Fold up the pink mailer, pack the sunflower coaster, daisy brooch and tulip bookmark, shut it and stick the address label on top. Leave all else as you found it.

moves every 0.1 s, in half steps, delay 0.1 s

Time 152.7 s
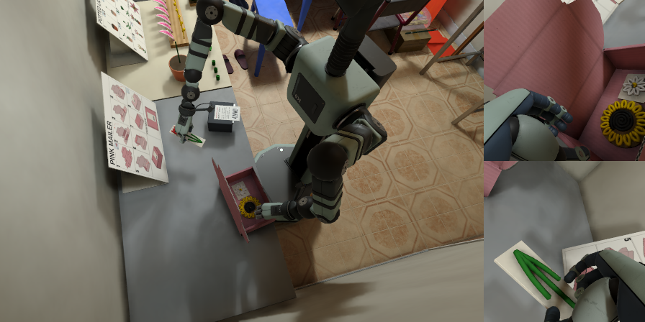C566 R453765395500600500459500409022t513515591i514562592m505537554r492535548e481659454 L532756314491599511600508504033t513483605i517438605m503439606r490438602e555649317

R501498502
hold
B495506498
B486515495
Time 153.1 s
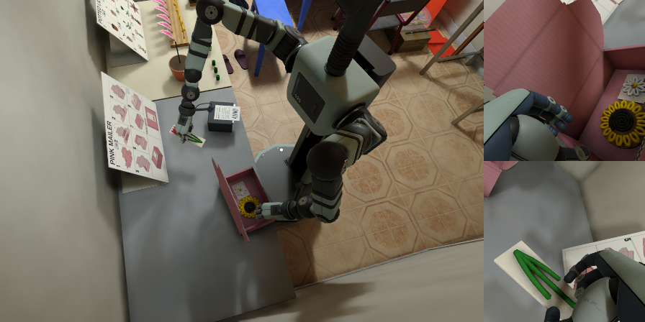C566 R453765396500600500459500409022t513515591i514562592m505537554r492535548e481659454 L532756314491599511600508504033t513483605i517438605m503439606r490438602e555649317

B475526491
B467534489
B462541487
B460544486
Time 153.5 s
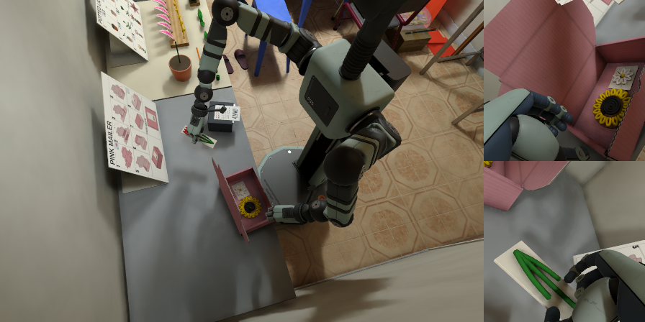C566 R468765395500600500457500410022t513515591i514562592m505537554r492535548e495658453 L545756311492599511600508501033t513483605i517438605m503439606r490438602e566649314

R497502499500502500500 B460543486
R496504500 B463539487
B469533489
B477524491
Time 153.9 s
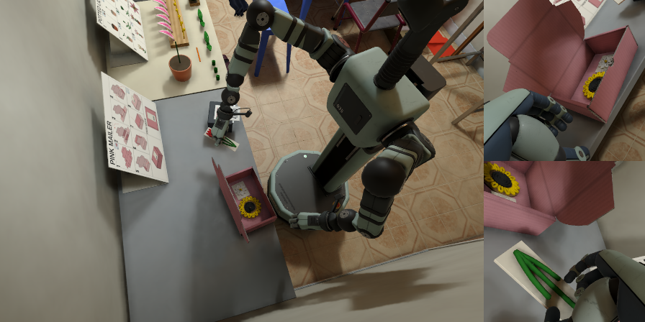C566 R491765392500600500452500412022t513515591i514562592m505537554r492535548e520659449 L564756305492599512600509497033t513483605i517438605m503439606r490438602e585649308

B487514495
Rt501504498
hold
hold
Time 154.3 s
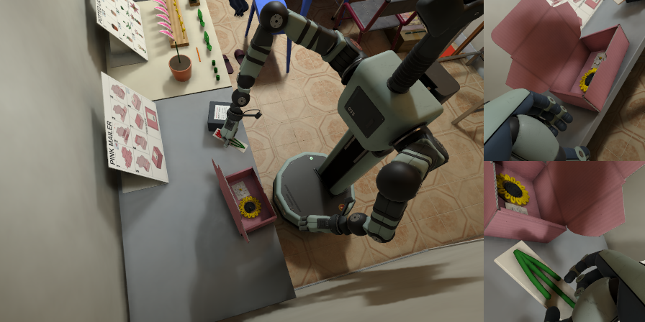C566 R498765391500600500451500413022t514515591i514562592m505537554r492535548e530659447 L570756303492599512600509496033t513483605i517438605m503439606r490438602e592649305

hold
hold
hold
hold
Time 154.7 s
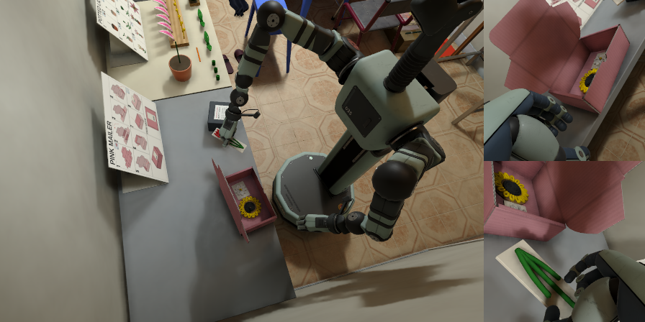C566 R497765391500600500451500413022t514515591i514563592m505537554r492535548e530659447 L569756304492599512600508496033t513483605i517438605m503439606r490438602e592649305

hold
hold
hold
R515498460500512500500
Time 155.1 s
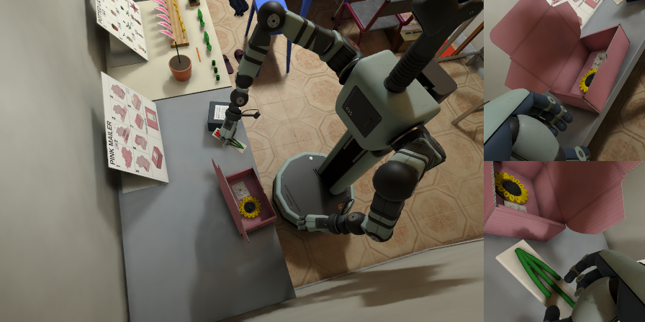C566 R497765391500600500451500413022t514515591i514563592m505537554r492535548e530659447 L569756304492599512600508496033t513483605i517438605m503439606r490438602e592649305

R527496418500522500500
R533496398500526500500
R531498398501528502500
R530498401501528502500
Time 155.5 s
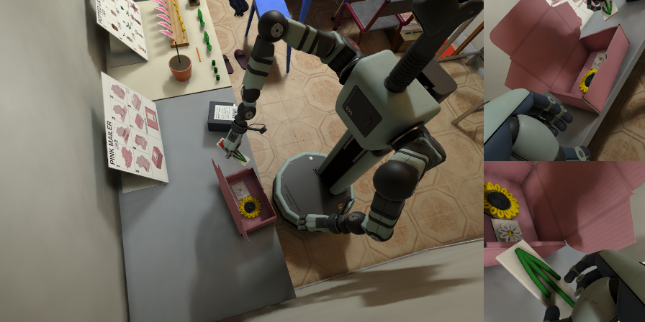C566 R502765375501600500438501421022t514515590i514563592m505537554r492535548e530658435 L569756304492599512600508496033t513483605i517438605m503439606r490438602e592649305

R531496403498528501500
R531496403498528501500
R531498403500528500500
R531498403500528500500
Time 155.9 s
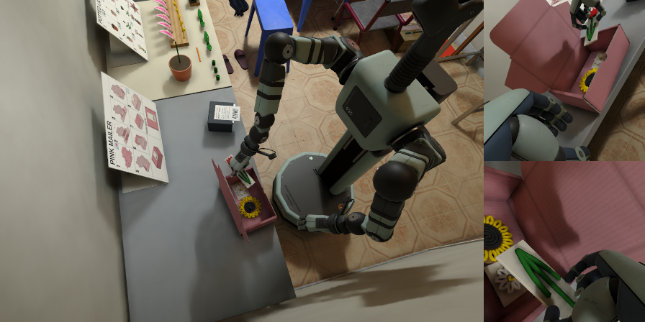C566 R507765357500600500425500434022t514515590i514563592m505537554r492535548e534659414 L569756304492599512600508496033t513483605i517438605m503439606r490438602e592649305

R528498406500526500500
R526498421498522501500
R519496439498518501500
R512498468500510500500
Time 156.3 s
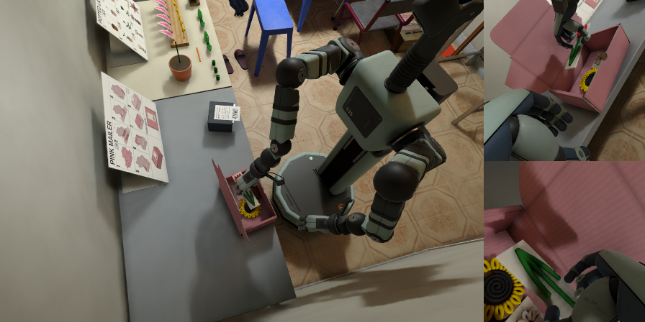C566 R514765335500600500413500450022t514515590i514563592m505537554r492535548e542664395 L569756303492599512600508496033t513483605i517438605m503439606r490438602e592649305

R505498491501504502500
hold
R500498504t499503500i500494498
hold
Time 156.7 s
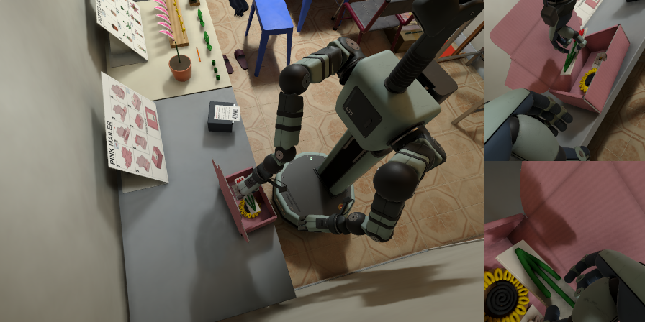C566 R515765332500600500412500453022t514515590i514563592m505537554r492535548e545666391 L569756304492599512600508496033t513483605i517438605m503439606r490438602e592649305

hold
R501542502e490540493
R501584502
R501590502
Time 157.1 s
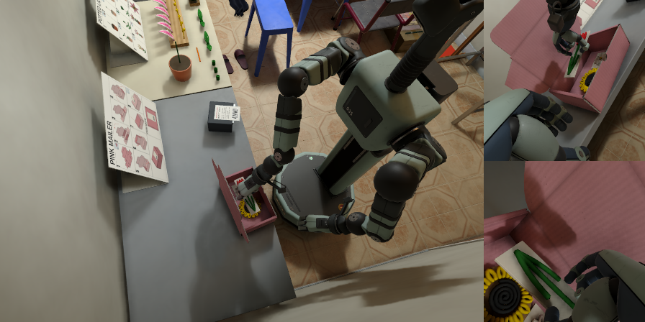C566 R515771332500600501412500453022t514515591i514562592m505537554r492535548e544669391 L569756304492599512600508496033t513483605i517438605m503439606r490438602e592649305

R499570503e487568501
R501554502e487562506
R502542504
R502528504
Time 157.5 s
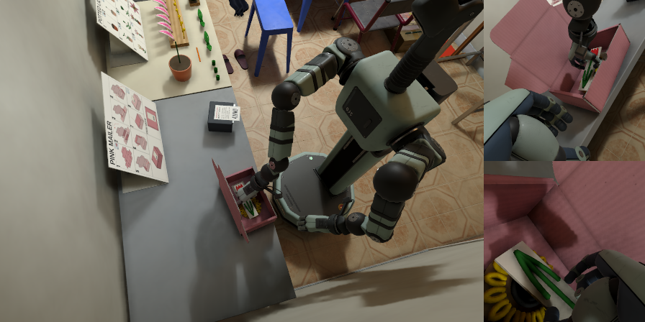C566 R515786332500600500412500453022t514515591i514562592m505537554r492535548e542684389 L569756304492599512600508496033t513483605i517438605m503439606r490438602e592649305

R501514502
R501506502
hold
hold
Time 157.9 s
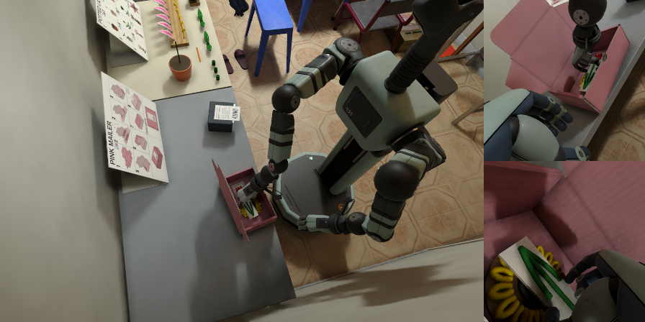C566 R515789332500600500412500453022t513515591i514562592m505537554r492535548e542687389 L569756304492599512600508496033t513483605i517438605m503439606r490438602e593649306

Rt500503499i501496499
Rt500501500i500499500
Rt500499500i500501500
hold
Rt500498500i500501500
R502502504i500502500
Rt499496500i499504500
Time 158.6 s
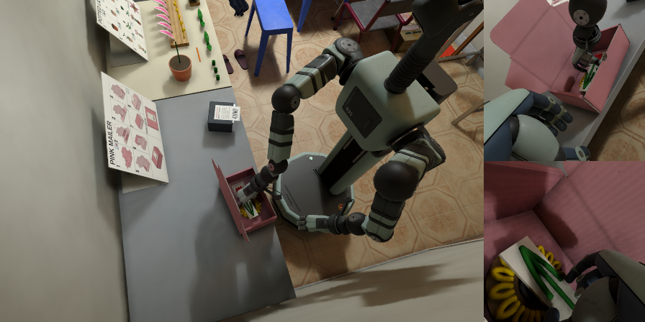C566 R515789332500600500412500453024t513513591i514563592m505537554r492535548e542688389 L569756304492599512600508496033t513483605i517438605m503439606r490438602e593649306

Rt498493501i499508500m500500502r500499502
Rt499494501i499508500m500500505r500499504
Rt500495501m500500505r500499505
R502498504i500501500m500500505r500500505
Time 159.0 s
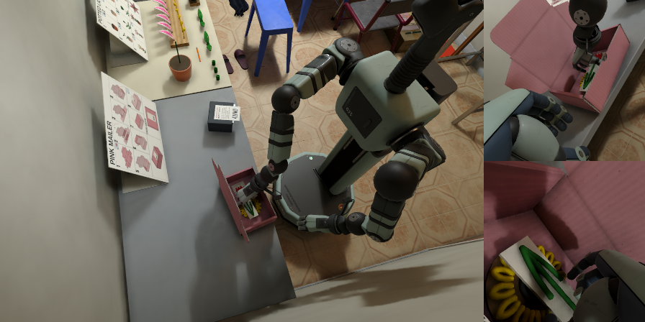C566 R515789332500600500412500453033t512508592i513571592m505537557r492534551e542688389 L569756304492599512600508496033t513483605i517438605m503439606r490438602e593649306

R502490504i500499500m500500504r500500503
R501474502i500498500r500500502
R501450502t500502500
R503432503t500503499
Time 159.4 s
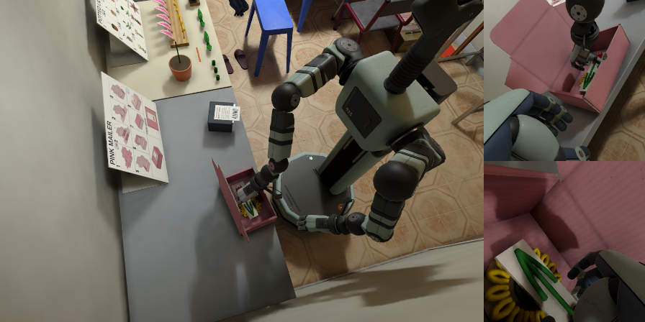C566 R515786332500600500412500453035t513506592i513570592m505537562r492534555e542685389 L569756304492599512600508496033t513483605i517438605m503439606r490438602e593649306

R502424504
R501424502
R501436502
R503450501
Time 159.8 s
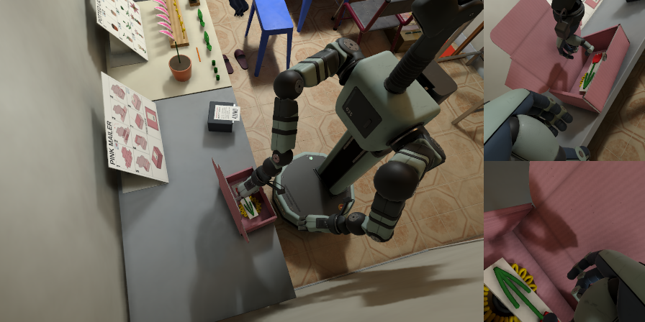C566 R515770332500600500412500453032t513509591i513570592m505537562r492534555e542673392 L569756304492599512600508496033t513483605i517438605m503439606r490438602e593649306

R501472502
R502490504
hold
hold
hold
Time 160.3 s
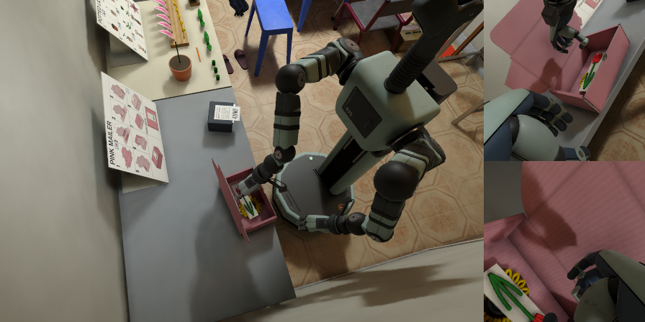C566 R515765332500600500412500453032t513509591i513570592m505537562r492534555e543668393 L569756304492599512600508496033t513483605i517438605m503439606r490438602e593649306

Rt501499503i500502504m500500504r500500501
Rt502494509i501508510m499502517r500498512
Rt501488512i502515512m498519535r499506532
Rt500483509i503514509m498546538r497537545
Rt501486504i505510503m499546526r497552536
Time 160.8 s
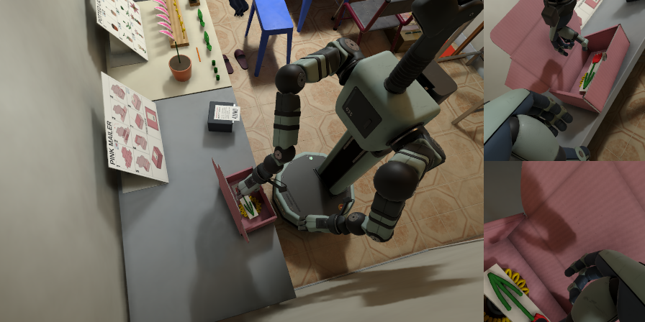C566 R515765332500600500412500453043t514503599i513579601m504538580r492532568e543668393 L569756304492599512600508496033t513483605i517438605m503439606r490438602e593649306

Rt500493501m500536509r499546516
Rt499497500i502501500m500517500r500525502
Rr501513498
Rr500507499
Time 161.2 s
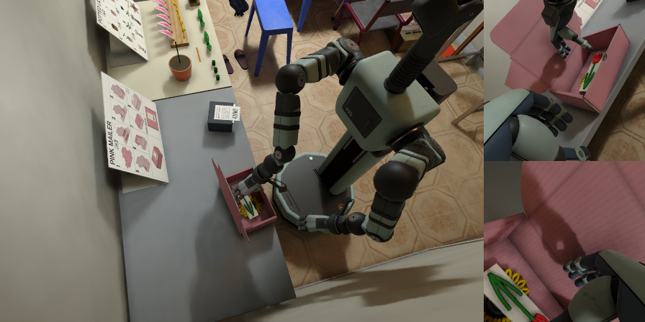C566 R515765332500600500412500453081t514490603i518587605m503587605r489584603e543668393 L569756304492599512600508496033t513483605i517438605m503439606r490438602e593649306

hold
R500498504500498500500t500501500i500498500m500498500r500499499 L498498501500498500500t500502500i500499500m500498500r500498500
R499498513501486506500t500505501i500495501m500494500r500495500 L481494491504492500500t500505500i500496500m500495500r500495500
R500500524503474512500t500508501i500492501m500491500r500492500 L463490481508486499500t500508500i500492500m500491500r500492500
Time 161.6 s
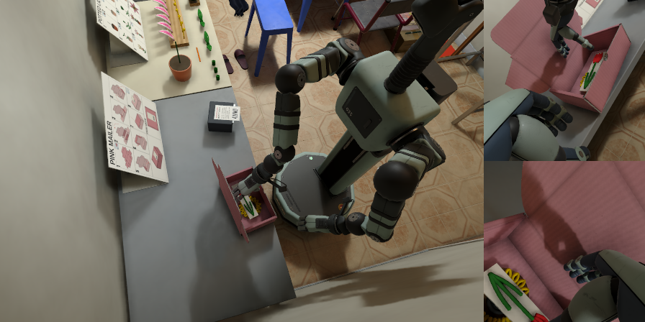C566 R515765332499600500413500452081t513490603i517587605m503588605r490588602e543668393 L568756303492599512600508497034t513484605i517437605m503438606r490437602e592649306

R500500530504466514500t500510501i500490500m500489500r500490500 L454488477510484498500t500511500i500490500m500489500r500490500
R500500530504466514500t499511500i500489500m500489500r500489500 L454488475511484500500t500512500i500488500m500489500r500489500
R500500530504466514500t499511500i500489500m500489500r500489500 L453488473511482500500t500512500i500488500m500489500r500488500
R501500528502466514500t500511500i500489500m500489500r500489500 L454488475511482500500t500512500i500488500m500489500r500489500
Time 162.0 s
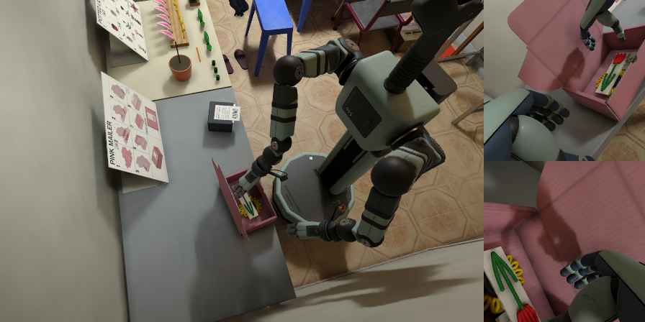C566 R514765337490599502425494434064t513500605i517576605m503577605r490578602e541664397 L560754298491598518599507507054t512494605i517427605m503427606r489427602e591648308

R500500529502466514500t500511500i500489500m500488500r500489500 L454488475511482500500t500512499m500488499r500491500
R500500530504466514500t500512500i500489500m500488500r500488500 L454488475510482498500t500509498i500492499m500490499r500493500
R500500530504466514500t500511500i500495500m500495500r500495500 L454488475510482498500i500495499r500494500
R500500530504466514500t500503500i500495500m500496500r500495500 L454488475509484500500m500497500r500495500
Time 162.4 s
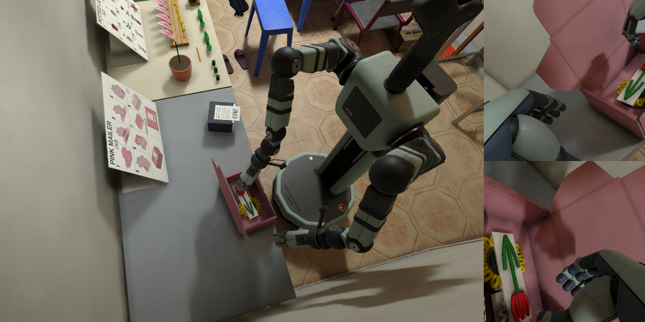C566 R514766344478598500448488416034t512515605i517562605m503561605r490563602e539661403 L548752292489596526597505523081t512508604i517413605m503412605r489414602e590649309

R500500529504466514500t500503500m500498500r500497500 L455488474511484500500t500502500
R500502529504466514500t500503499i500496499 L455488474511482500500
R500502530504466514500t501518495i500490497m500494498r500498500 L452490476509484500500
R500500530504466514500t500501500i500499500m500499500 L451490478508486499500
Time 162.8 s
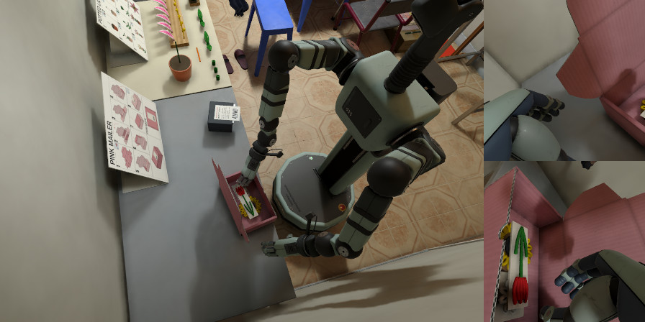C566 R513766350468595496472486405026t513520604i517558605m503559605r490559602e537660407 L538750285486594532594502535081t512511603i517411604m503410605r489410602e590650308

R500500530502466514500t501509498i500495499m500497499 L447492480506490499500
R500502529502466514500t500492502i500505502m500502501 L447494480505494502500
R500504529504466514500 L446494482503498503500
R499504527505466515500 L446496482503500503500
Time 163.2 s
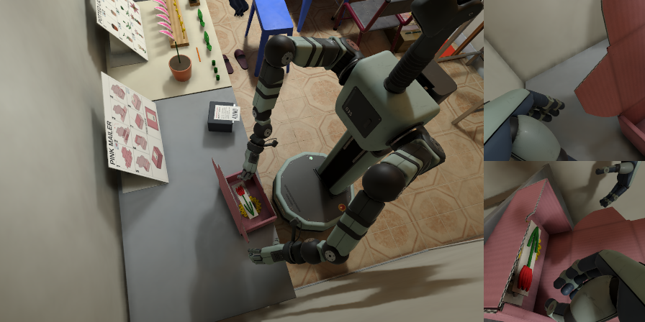C566 R512766355460591489498487401018t513526603i517555605m503557605r490559602e535660412 L526748281484592536591500541081t512511603i517411604m503410605r489410602e588654306

R499508527506466517500 L447498484503500503500
R495514524506468517500 L448500482505500502500
R489526514507472521500 L448502482506500504500
R485538505509476525500 L450504481506500504500
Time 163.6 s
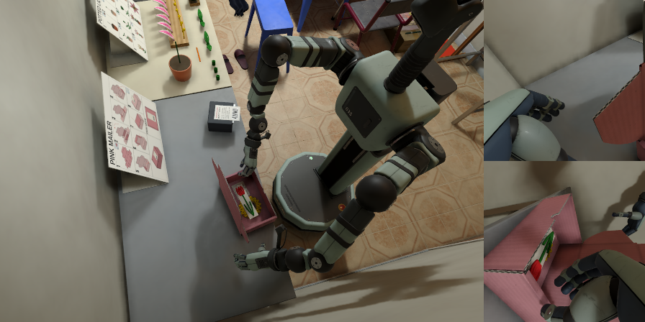C566 R511768360454587483520491402025t513521604i517558606m503558605r490559602e532662415 L516748277483591539591499540081t512511603i517411604m503410605r489410602e587662302

R486542498508482523500 L457504482506498504500
R483542492506488519500 L466502487506498504500
R479546487503494516500e491554484 L482500495
R476552485501500513500e490566487
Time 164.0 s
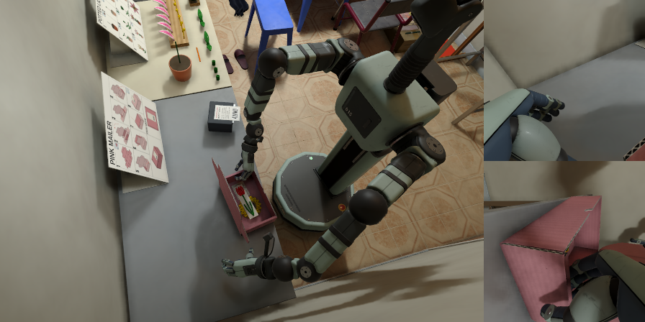C566 R507778359442579480535502406025t513521604i517558606m503558605r490559602e531671411 L505750273481588543591500541081t512511603i517411604m503410605r489410602e586673297

R483552490
R495542498
R501522502
R501518506
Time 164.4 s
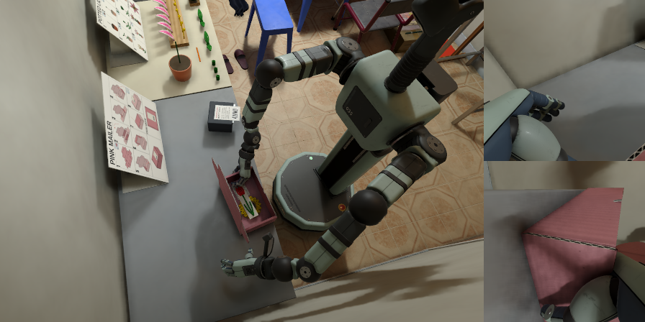C566 R504786356439577480534503406025t513521604i517558606m503558605r490559602e530681409 L505749273481588543591500541081t512511603i517411604m503410605r489410602e586674297

hold
L498500501
hold
Rt499500500
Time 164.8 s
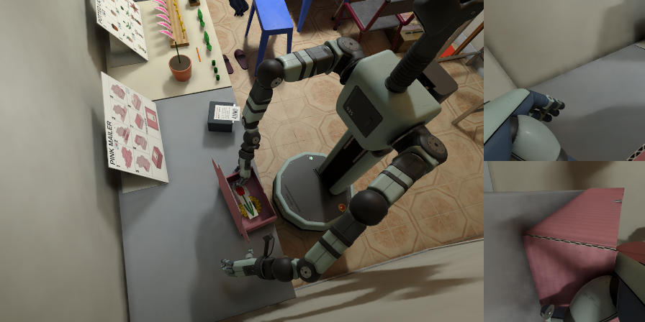C566 R504786356440578481534503406025t513521604i517558606m503558605r490559602e530681409 L505750273481588543591500541081t512511603i517411604m503410605r489410602e586675297

hold
R499516507i500495500m500497500r500496500 L494502505
R499518507i500494500m500495500r500495500 L484508509503500501500
Ri500494500r500495500 L480512513505502502500
R499518507i500493499m500495500r500495500 L478512514505500502500
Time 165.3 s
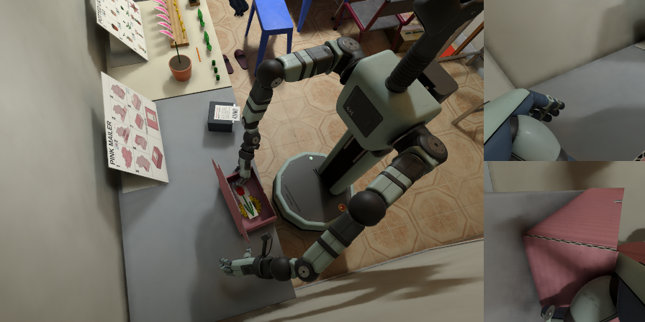C566 R504786356440578481534503406021t512520604i517553606m503555605r490555602e530681409 L503751274480587544591500541081t512511603i517411604m503410605r489410602e586677297

R499518507t501500500i500494500m500495500r500495500 L481512517505500502500
Ri500494500m500495500r500495500 L486512522505500502500
Ri500495500m500495500r500494500 L494512525503500503500
Ri500494499m500495500r500494500 L500510529
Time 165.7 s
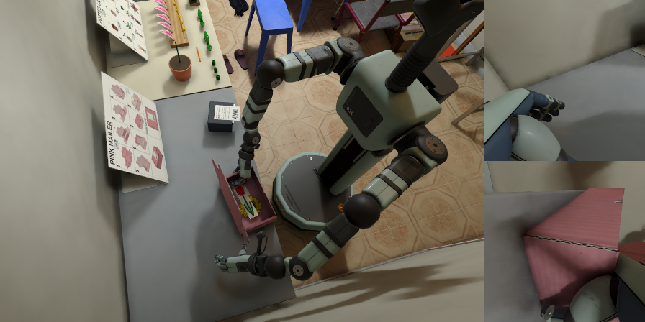C566 R504787356441578481534503406015t513520604i517547606m503549605r490549602e530681409 L500753277479585548591500541081t512511603i517411604m503410605r489410602e585682296

Ri500496500m500495500r500494500 L502506523
Ri500499500m500495500 L501502513502500499500
Rt501517496i499490496m500497498r500497499
Rt503533487i499481490m501493495r501494497 L500500500500500500500
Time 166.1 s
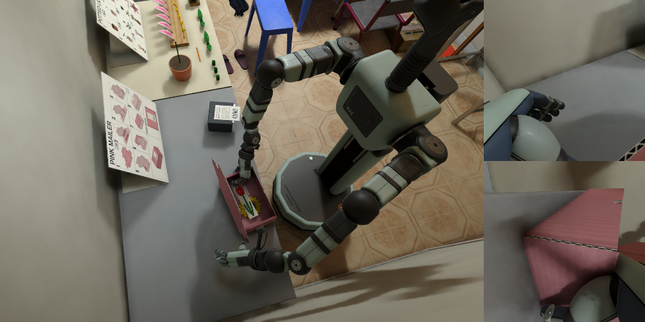C566 R504786356441578480534502406011t513521604i517544606m503544606r489544603e530682409 L500755281479585549591500541081t512511603i517411604m503410605r489410602e584680298

Rt505541477i498476485m501489492r501492496
Rr501493497 L508498507t500492501i500503501m500504500r500504500
Rt506539477i498474485m500488494 L521498513t500490501i500505501m500505500r500505500
L535500519t500491501m500505500r500505500e499464512
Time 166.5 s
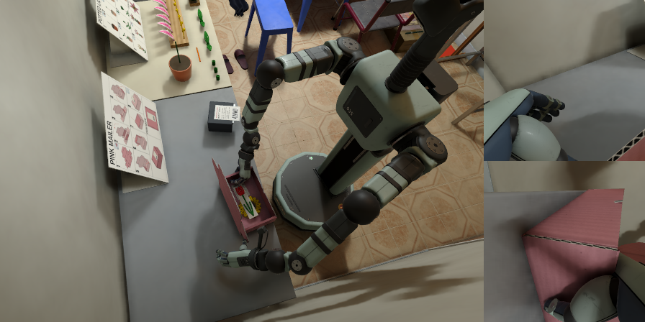C566 R504787356441578480535503406003t513527603i517542605m506543604r489543602e530682409 L501754281478585548591500541081t513507604i517412605m503412605r489412602e584679298

L546500525503500501500t500494500i500505500m500505500r500505500e499460513
L550502528505500502500t500494500i500505500m500505500r500505500
L547504532508502503500t501495500m500505500r500505500
L539506537511502504500t501494500i500505500m500505500r500505500
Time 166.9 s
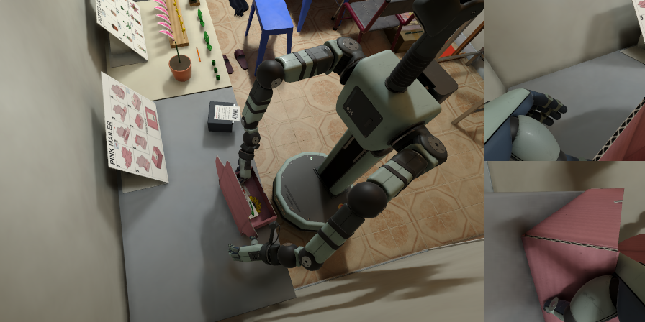C566 R504786356441578480535503406003t513527604i518542605m504543605r489543603e530682409 L511755286477583550591501541064t511495604i517420605m503418605r489418602e584671301

L530506543513500505500t501494500i500505500m500505500r500505500
L519506548513500505500t502495500m500505500r500505500
L509508551512500503500t502496500i500505500m500505500r500505500
L497508552513500505500t502498500i500505500m500505500r500505500
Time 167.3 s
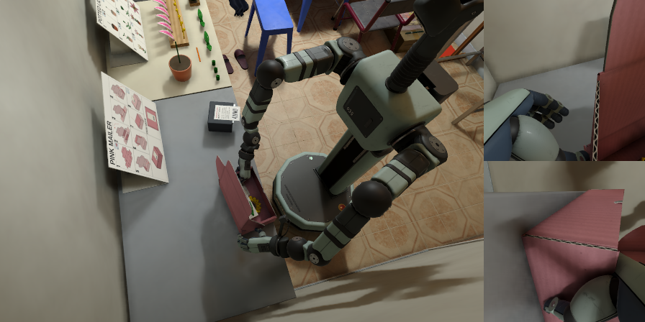C566 R504786356441578480535503406003t513527604i518542605m504543605r489543603e530682409 L517756295474577558591500541049t511486604i517425605m503424605r489424602e585668300

L487508550513500505500t502498500m500505500r500505500
L480508539511500504500t502498501i500505500m500505500r500505500
L480506529508500503500i500505500m500505500r500505500
L483502521t501498500i500505500m500505500r500505500
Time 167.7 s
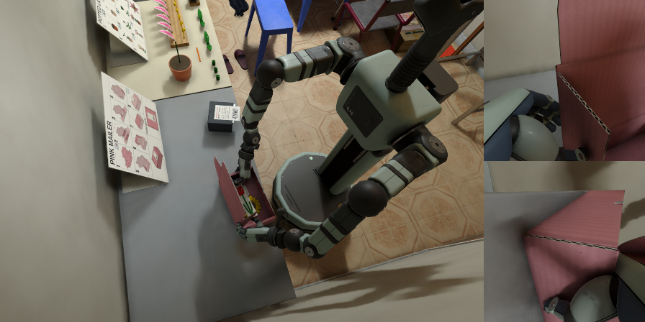C566 R504786356441578480535503406003t513526604i518542605m504543605r489543602e530682409 L514757303472572564591500540042t511483604i517430605m503429605r490429602e584670301

L485502515t501497500i500505500m500505500r500505500
L486504513t501496500i501505500m500505500r500505500
L486504513t501502500i501505500m500505500r500499500
L487502510i500505500m500505500
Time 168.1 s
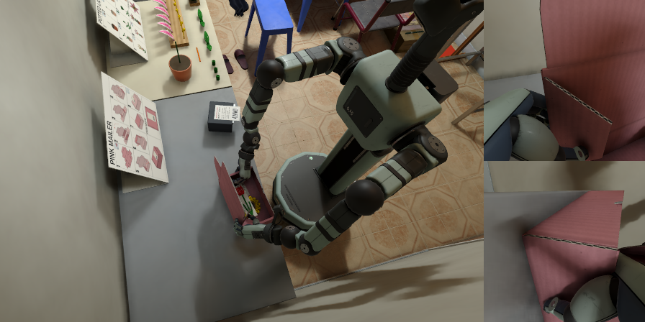C566 R504786356441578481534503406003t513526604i518542605m504542605r489543602e530682409 L511758306471571565591500540033t512481605i518436605m503435605r489435602e583671302

L489502509t501493498i500504499m500501499r500501500
L490502507t503473492i499512497m500504499r500503500
L491502504t506459482i499520493m500508497r500506499
L491502504t506462481i499523492m500511497r500507499
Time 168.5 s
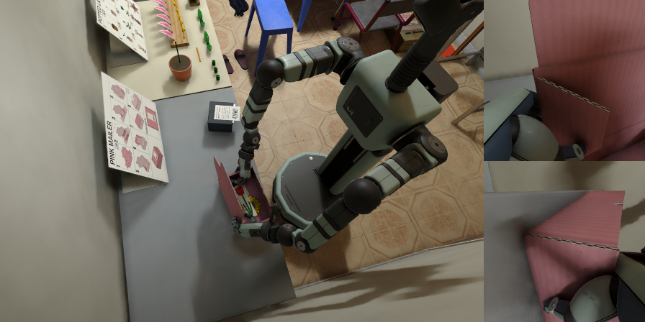C566 R504786356441578481534503406003t513526604i518542605m504542605r489543602e530681409 L509758308471571565591500540019t512472602i517442604m503439604r489436602e582672303

L493502503t503478489i500522492m500511497
L493502503t501492497i500519493m500507498
L494502505t501489495i500521492m501508498r500503500
L494502507t502484491i499522490m501508497r500504500
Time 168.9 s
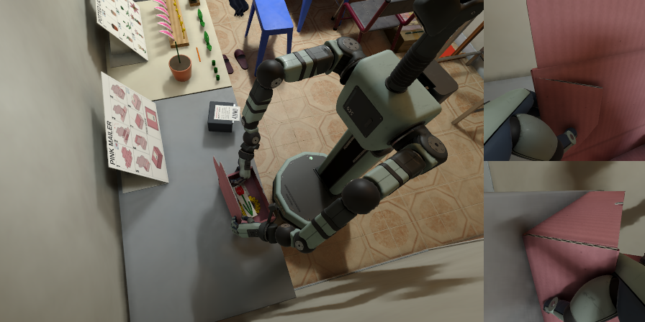C566 R504786356441578481534503406003t513526604i518542605m504542604r489542602e530681409 L507758308471571564591500541002t514461599i517447604m503446603r490442601e581673304

Lt503479488i500522490m501508497r500504499
L497502508r500504499
Lt503477486i500524488m500510496r500504499
Li501525488m500511496
hold
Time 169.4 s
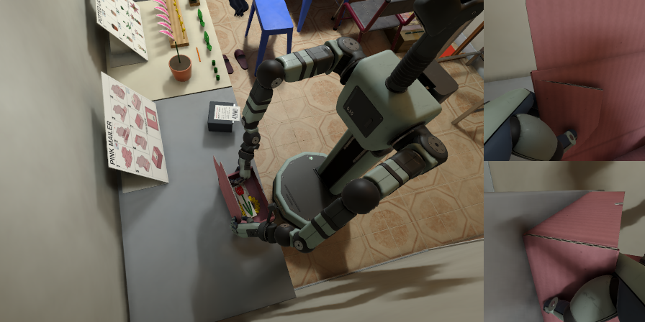C566 R504786356441578481534503406003t513526604i518541605m504542604r489542602e530681409 L507758308471571565591500541002t513461600i516448604m504447603r489446601e581673304

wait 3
Lt503476486m500510495r501504499
hold
hold
Rt502522491i499487494m500494497r501497499 L493502510499506498500t501487494i500512495m500505498r500502500
R501516506t500499500i500499500m500499500r500499500 L491500509499508498500t500500499i500500501m501500500r499500500
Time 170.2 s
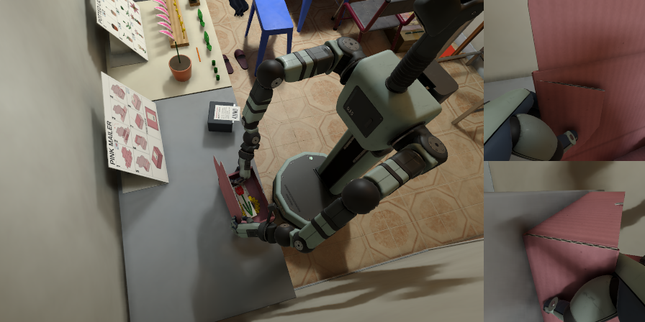C566 R504786356441578481534503406003t513526604i518541605m504542604r489542602e530681409 L507758307471571565591501541001t513462600i517449604m503448604r490447601e581673304

R501514506498500505500i500501500m500501500r500501500 L499498503500506500500t500501500i500499500m500499500r499499500
R500512504 L510494493r500499500
R500508504t500501500i501501500m500502500r500502500 L519490478i500500499m500499500r500498500
R501506506t500500499i500502500r500502500 L524484465t500500499i500500499
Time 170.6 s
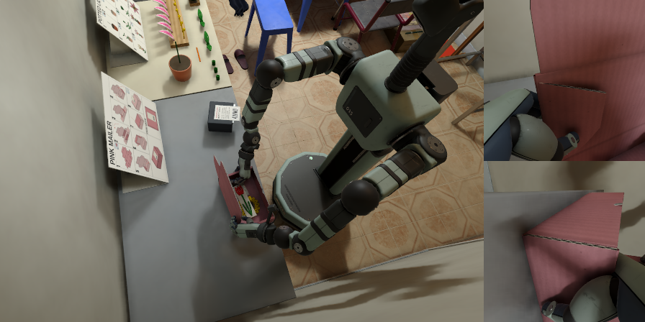C566 R504786356441578481534503406008t513523604i517542605m504543605r489543602e530681409 L507757307473571566593500537007t512465601i518446605m503446604r489445601e582674303

R499504507t500497500i501509501m500505500r500505500 L528482455497500497500t500504500i500496500m500495500r500495500
R499502507t500494500i500516498m500511500r500508499 L531482451491500495500t500511501i500494500m500494500r500495500
R499498507t500491500i500522497m500514500r500511500 L544488461484500494500t500514503i500493501m500494501
R501492506t500488500i500519498m499514500r500514500 L554494474479502492500m500498501
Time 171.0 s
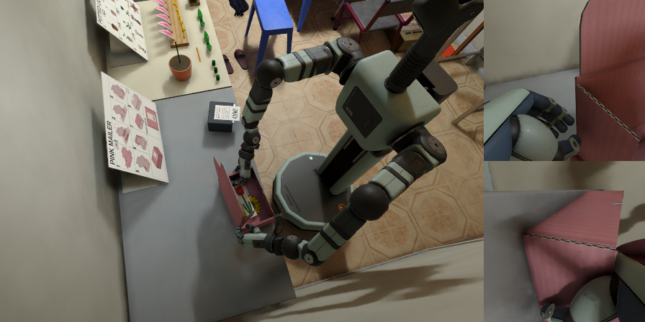C566 R504786356440578481534503406015t513521604i518548607m504548605r489548602e530681409 L512754298474573563593500537014t512469601i518443604m504442604r489441601e585670299

R501482506t499485500m499513501r500515500 L538496487484502494500t500506502i500499501m500501501r500501501
R505470506498500501500t499485499i500509501m499512500r500512500 L516498497493502499500i500502500r500501501
R520452515497506488500t500490500i500508500m500512500r500513500 L517502503490508507500
R536434526495512474500t500493501i500510501m500512500r500513500 L529506507482516513500i500502500
